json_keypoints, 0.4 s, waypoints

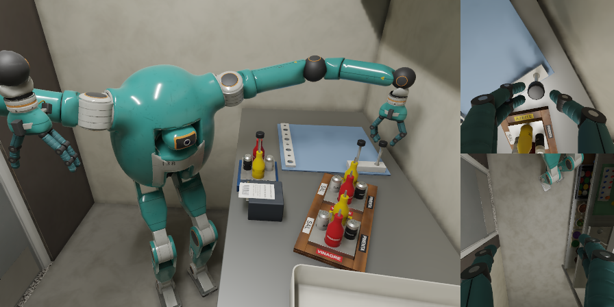R 271 -387 286, 0 0 -100, 50 87 0, 126, tips 0 -75 146, 12 74 147, -12 74 147. L 433 702 144, 0 0 -100, 94 34 0, 38, tips 0 28 146, 12 -27 147, -12 -27 147. Base. Camera 1045 -288 707, -75 41 -53, 48 88 0
{"right": {"points": [270.1, -386.4, 405.6, 234.1, -449.8, 285.5, 307.2, -323.3, 285.7], "thumb": [0.0, -74.9, 145.6], "index": [11.5, 73.6, 146.7], "middle": [-11.5, 73.6, 146.7]}, "left": {"points": [432.4, 701.6, 264.2, 459.9, 711.6, 144.3, 405.5, 691.8, 144.2], "thumb": [0.0, 28.4, 145.5], "index": [11.5, -26.7, 146.8], "middle": [-11.5, -26.6, 146.5]}, "base": [0.0, 0.0, 0.000]}

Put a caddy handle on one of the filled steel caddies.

{"right": {"points": [270.1, -386.4, 405.6, 234.1, -449.8, 285.6, 307.2, -323.4, 285.7]}, "left": {"points": [432.5, 702.2, 253.0, 455.4, 710.4, 133.0, 410.5, 694.0, 132.9], "thumb": [0.0, 23.9, 145.5], "index": [11.5, -21.7, 146.8], "middle": [-11.5, -22.1, 146.5]}, "base": [0.1, -0.1, 0.000]}
